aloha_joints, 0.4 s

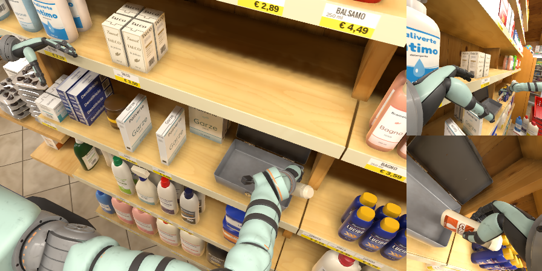R joints 33 102 -47 96 73 -40 53, 470 -581 143, 15 -19 -97, 95 -24 19, 23, tips 13 20 104, 18 56 105, 4 56 105. L joints 60 63 -21 126 -96 46 -130, 363 41 424, -20 -87 -45, -83 39 -39, 81, tips 13 10 103, 18 -89 104, 3 -89 105. Torso joints 373. Camera -47 -558 948, 56 27 -79, 44 -90 0
[1.048, 1.093, -0.367, 2.204, -1.683, 0.806, -2.273, 1.00, 0.013, 0.010, 0.103, 0.018, -0.089, 0.104, 0.003, -0.089, 0.105, 0.572, 1.787, -0.818, 1.677, 1.267, -0.703, 0.931, 0.28, 0.013, 0.020, 0.104, 0.018, 0.056, 0.105, 0.004, 0.056, 0.105, 0.373]

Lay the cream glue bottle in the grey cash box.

[1.047, 1.093, -0.367, 2.203, -1.682, 0.806, -2.275, 1.00, 0.013, 0.010, 0.103, 0.018, -0.089, 0.104, 0.003, -0.089, 0.105, 0.636, 1.709, -0.857, 1.666, 1.351, -0.672, 1.103, 0.10, 0.016, 0.041, 0.098, 0.017, 0.041, 0.101, 0.004, 0.050, 0.103, 0.373]
